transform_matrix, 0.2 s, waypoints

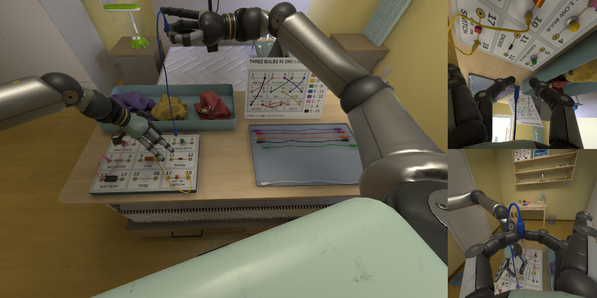R 648 -46 496, 7 100 0, 100 -7 0, 5, tips 0 -13 129, 23 91 139, 0 9 130, -23 88 141. L 606 71 176, 10 -50 -86, 98 19 0, 23, tips 0 21 145, 23 -101 130, 0 -20 147, -23 -100 131. Base. Head -19 54. Camera 126 -24 686, 55 -19 -81, -32 -95 0
right matrix: 0.002 0.998 0.067 0.648 -0.004 -0.067 0.998 -0.046 1.000 -0.002 0.004 0.496; gripper: 0.005; thumb: 0.000 -0.013 0.129; index: 0.023 0.091 0.139; middle: 0.000 0.009 0.130; ring: -0.023 0.088 0.141
left matrix: -0.159 0.983 0.097 0.606 0.848 0.186 -0.496 0.071 -0.505 0.003 -0.863 0.176; gripper: 0.023; thumb: 0.000 0.021 0.145; index: 0.023 -0.101 0.130; middle: 0.000 -0.020 0.147; ring: -0.023 -0.100 0.131
base: 0.000 0.000 0.000
head: -0.323 0.944

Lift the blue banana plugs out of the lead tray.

right gripper: 0.000; thumb: 0.000 -0.011 0.128; middle: 0.000 0.005 0.128; ring: -0.023 0.087 0.141
left matrix: -0.159 0.983 0.097 0.606 0.849 0.186 -0.495 0.071 -0.505 0.003 -0.863 0.176; index: 0.023 -0.103 0.129; ring: -0.023 -0.103 0.129
head: -0.321 0.944
